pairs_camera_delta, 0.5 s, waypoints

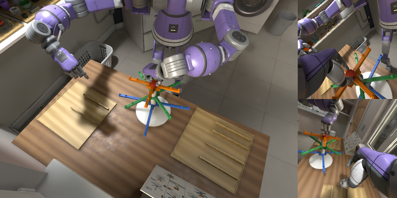R -296 -117 774, 26 43 86, 63 60 -49, 29, tips 15 16 125, 15 77 125, 6 43 74, -10 40 66. L 23 -79 772, 0 51 86, 73 59 -35, 13, tips 15 -27 124, 16 -66 125, 7 -43 67, -10 -41 59. Base. Camera 918, -1 -51 -86

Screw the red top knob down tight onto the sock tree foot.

R: position x=+0 y=+0 z=+0 grip=+1 thumb thumb_x=+0 thumb_y=+0 thumb_z=+0 index index_x=+0 index_y=+1 index_z=+0 middle middle_x=+0 middle_y=+1 middle_z=+0 ring ring_x=+0 ring_y=+0 ring_z=+0 | L: position x=+0 y=+1 z=+1 rotation rx=+0.0 ry=+0.1 rz=-0.1 grip=+7 thumb thumb_x=+0 thumb_y=+6 thumb_z=+0 index index_x=+0 index_y=-6 index_z=+0 middle middle_x=+0 middle_y=+0 middle_z=+1 ring ring_x=+0 ring_y=+0 ring_z=+1 | base forward=+0 left=+0 turn_left=+0.0
